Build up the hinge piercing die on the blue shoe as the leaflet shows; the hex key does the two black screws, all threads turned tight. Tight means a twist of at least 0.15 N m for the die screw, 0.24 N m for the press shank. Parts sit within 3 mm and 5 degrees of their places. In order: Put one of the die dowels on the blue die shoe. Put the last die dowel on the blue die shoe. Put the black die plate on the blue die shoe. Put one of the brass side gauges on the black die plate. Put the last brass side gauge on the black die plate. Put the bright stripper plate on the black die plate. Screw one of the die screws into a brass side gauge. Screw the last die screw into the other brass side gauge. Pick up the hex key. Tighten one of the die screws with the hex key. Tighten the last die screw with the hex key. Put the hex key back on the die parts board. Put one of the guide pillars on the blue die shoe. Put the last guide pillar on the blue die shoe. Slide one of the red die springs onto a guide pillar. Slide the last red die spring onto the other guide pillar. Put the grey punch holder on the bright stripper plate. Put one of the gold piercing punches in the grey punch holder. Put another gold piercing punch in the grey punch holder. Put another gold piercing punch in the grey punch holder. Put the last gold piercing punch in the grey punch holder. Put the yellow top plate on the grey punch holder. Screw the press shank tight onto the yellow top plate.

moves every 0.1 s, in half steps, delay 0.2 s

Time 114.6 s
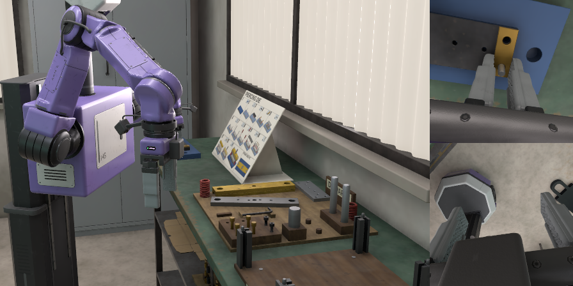C515 R470601521500600500474500403094e421518584 L461648806511599504530500405020e394617753

hold
hold
L500502500499500501513
hold
hold
hold
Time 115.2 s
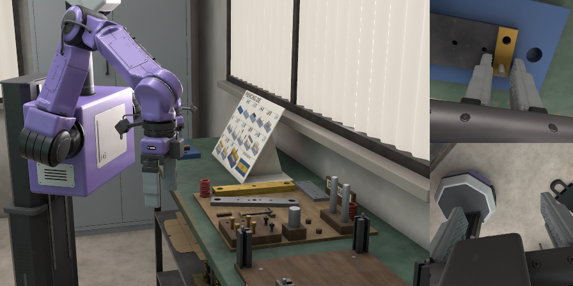C515 R470600522500600500474500403094e421518584 L461648806510599504530501405033e394617752

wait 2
L500498500
L500492500
L500484497
L506466492
L516452479500502500500
L533444462500512500500
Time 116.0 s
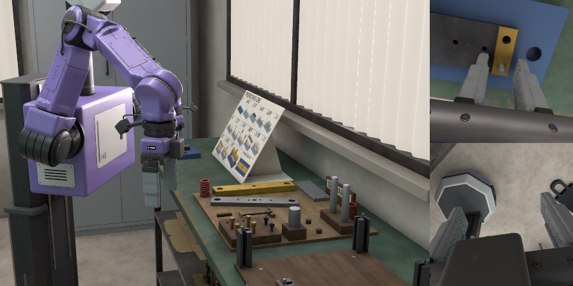C515 R470600522500600500474500403094e421518584 L461647806510599504530501405033e394617753

L550444443501524501500
L568440421503534503500
L582436406503538503500
L588432395503540503500
L592430390503540503500
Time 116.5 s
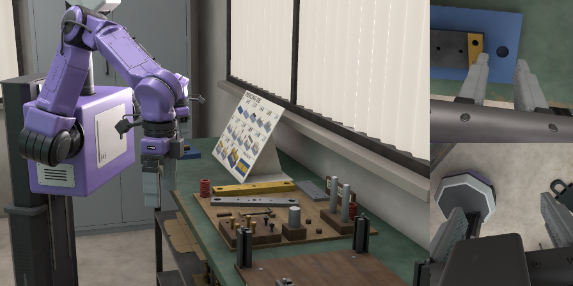C515 R470600522500600500474500403094e421518584 L470636797510599504517502402033e395611756

L594430389503542503500
L595430388503542503500
L595430388501542501500
L595428388501542501500
L594428389501540501500
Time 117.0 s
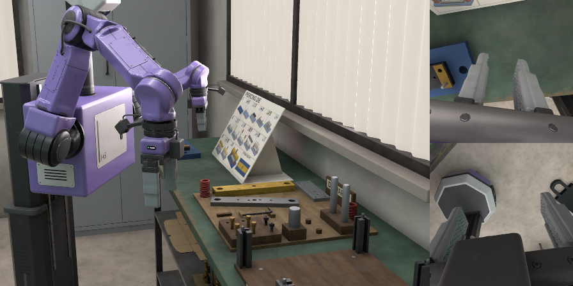C515 R470600522500600500474500403094e421518584 L489622775508600504489505401033e406602764

L594428389503540503500
L594428389503542503500
L595430388501542501500
L595432388501542501500
L597436386501542501500
